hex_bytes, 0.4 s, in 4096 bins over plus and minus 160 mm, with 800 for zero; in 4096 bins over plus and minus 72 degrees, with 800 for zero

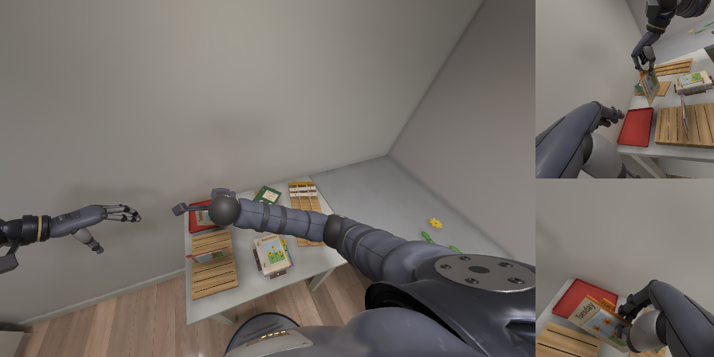R -176 533 339, -23 97 5, -15 -9 98, 1, tips 15 39 124, 23 54 126, 6 54 125, -10 42 56, -22 42 51. L -435 490 234, 23 97 8, -64 21 -74, 96, tips 15 12 123, 21 -106 124, 4 -106 125, -13 -107 122, -28 -104 102. Base. Camera 771, 0 74 68, 100 0 0

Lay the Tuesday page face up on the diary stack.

5A97207A683B8C4A0FFFE800800800800800800800800800800800800800800800800800800800800800000800800800800800800800800800800800800800800800800800800
